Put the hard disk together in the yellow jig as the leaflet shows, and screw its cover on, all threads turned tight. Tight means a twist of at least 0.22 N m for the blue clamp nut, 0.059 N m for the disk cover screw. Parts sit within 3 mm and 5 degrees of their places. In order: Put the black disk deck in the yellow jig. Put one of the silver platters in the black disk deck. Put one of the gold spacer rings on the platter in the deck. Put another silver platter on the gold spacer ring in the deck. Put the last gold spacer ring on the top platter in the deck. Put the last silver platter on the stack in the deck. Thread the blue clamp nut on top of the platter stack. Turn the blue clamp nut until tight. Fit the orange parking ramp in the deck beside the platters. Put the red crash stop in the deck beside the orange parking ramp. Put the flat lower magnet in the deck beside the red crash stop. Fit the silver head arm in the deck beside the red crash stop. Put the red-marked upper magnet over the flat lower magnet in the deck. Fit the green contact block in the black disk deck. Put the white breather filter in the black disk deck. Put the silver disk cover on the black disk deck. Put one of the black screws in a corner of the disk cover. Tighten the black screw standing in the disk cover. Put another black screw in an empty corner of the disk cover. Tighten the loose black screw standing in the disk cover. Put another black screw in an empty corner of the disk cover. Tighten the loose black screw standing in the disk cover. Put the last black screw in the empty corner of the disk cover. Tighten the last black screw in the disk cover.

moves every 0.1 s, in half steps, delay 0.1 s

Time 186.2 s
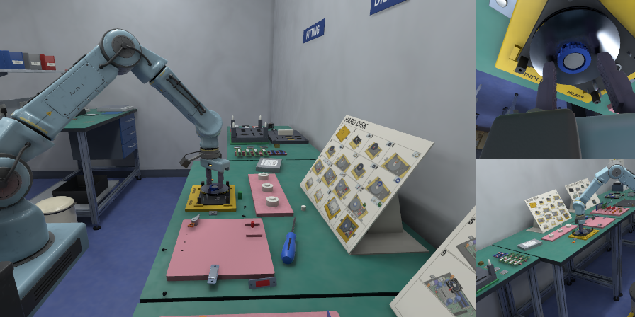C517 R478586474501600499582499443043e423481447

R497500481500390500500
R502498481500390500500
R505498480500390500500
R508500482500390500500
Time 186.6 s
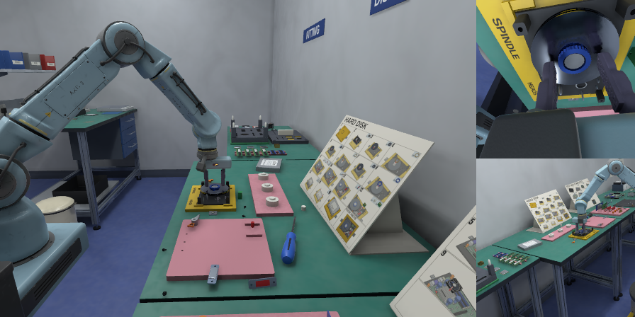C517 R478586470501600499598499522043e429477437

R513500486500390500500
R514498489500392500500
R517498490500390500500
R520500494500394500500
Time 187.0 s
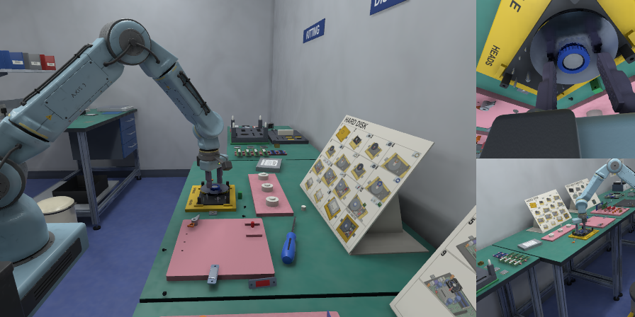C517 R480586466502600499550500587043e435477428

R519500497500404500500
R513502499499420502500e522510481
R510504502500444500500
R506508505500466500500
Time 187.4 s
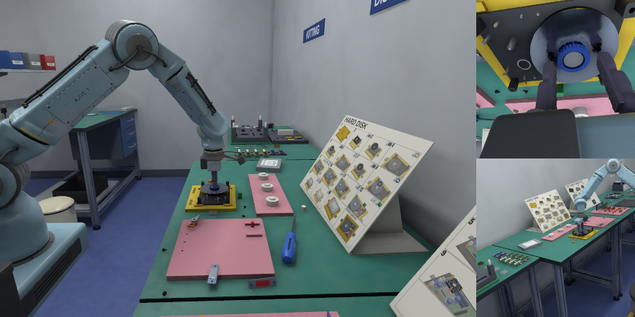C517 R483586465502600499480501598043e441479422

R502508501500484500500
R500504500
hold
hold
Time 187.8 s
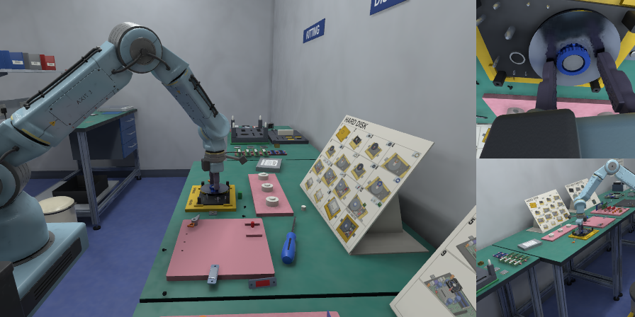C517 R484587466502600499464501593043e443481421

R499502502499500502496
R499504502499500502460
R499504502499500502460
R499502502500500500464
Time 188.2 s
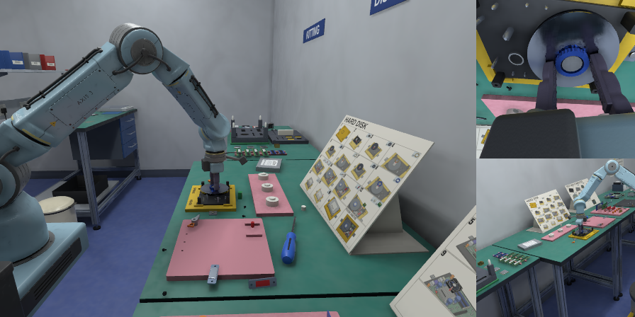C517 R484587466501600499464501593035e443481421

hold
R498502499500506500500
R494502499500530500500
R492504499500556500500
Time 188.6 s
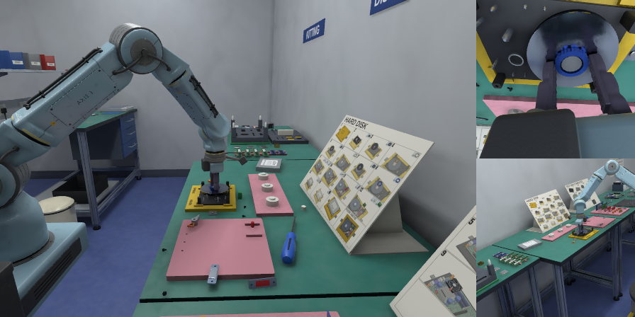C517 R484587466501600499466501594035e443481422

R487504501500584500500
R484504502500604500500
R485506504500610500500
R486506507500614500500
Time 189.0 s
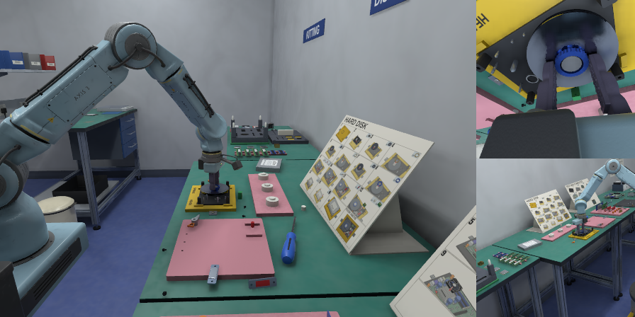C517 R481587466501600499533501594034e439479426

R487506510500614500500
R490506513500614500500
R493506515497612501500
R496508514497614501500
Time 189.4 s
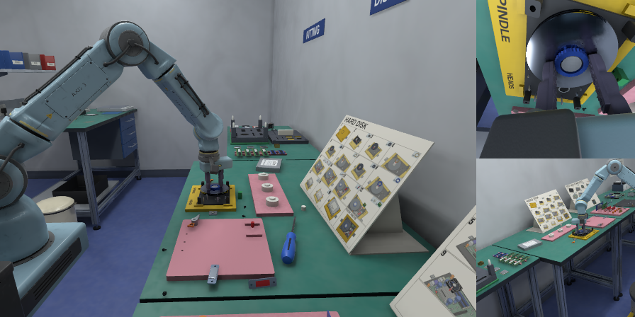C517 R479587469501600500593499538034e432478434

R500508515499614502500
R502508514499614502500e472520549
R506508511499614502500e473524551
R509510510499612502500e479526547
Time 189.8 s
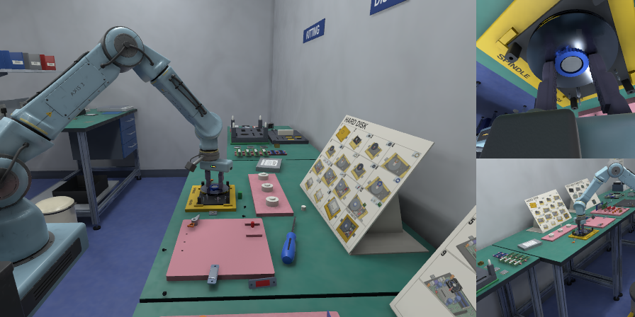C517 R479587473501600500590499456034e425480444

R512510508499614502500
R514510504499614502500
R515510500499614502500
R515510496499616502500
